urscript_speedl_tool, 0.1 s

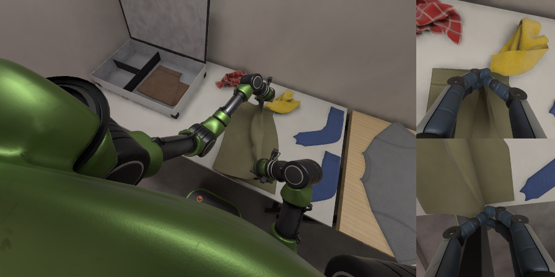R 215 649 140, 12 99 6, 90 -8 -44, 0, tips 0 -5 145, 12 7 147, -12 4 145. L 314 700 576, 29 86 41, 89 -8 -44, 0, tips 0 0 143, 12 0 145, -12 -11 145. Base. Head 26 64. Camera 797, 0 90 43, 100 0 0

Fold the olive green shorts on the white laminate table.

speedl(in_tool([0.000, 0.000, 0.000, 0.00, 0.00, 0.00]), a=5) # right
rq_move(255) # right
set_thumb([0.000, 0.000, 0.000]) # right
set_index([0.000, 0.000, 0.000]) # right
set_middle([0.000, 0.000, 0.000]) # right
speedl(in_tool([0.003, -0.016, -0.002, 0.00, 0.00, 0.00]), a=5) # left
rq_move(254) # left
set_thumb([0.000, 0.000, 0.000]) # left
set_index([0.000, 0.000, 0.000]) # left
set_middle([0.000, 0.000, 0.000]) # left
set_base([0.000, -0.026, -0.01])
set_head([0.00, 0.00])
